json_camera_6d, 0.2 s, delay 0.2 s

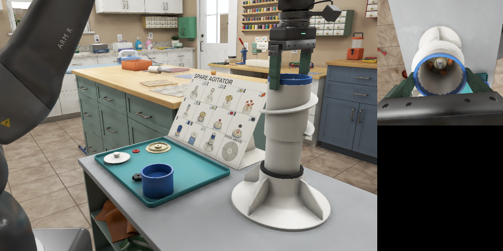R 234 -102 670, 2 95 31, -80 20 -56, 98. Base. Camera 437, -2 -95 -31
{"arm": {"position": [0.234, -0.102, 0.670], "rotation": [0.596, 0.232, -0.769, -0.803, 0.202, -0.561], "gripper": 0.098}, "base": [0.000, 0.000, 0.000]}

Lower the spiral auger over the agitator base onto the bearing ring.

{"arm": {"position": [0.236, -0.043, 0.689], "rotation": [0.596, 0.233, -0.769, -0.803, 0.201, -0.561], "gripper": 0.088}, "base": [0.000, 0.000, 0.000]}
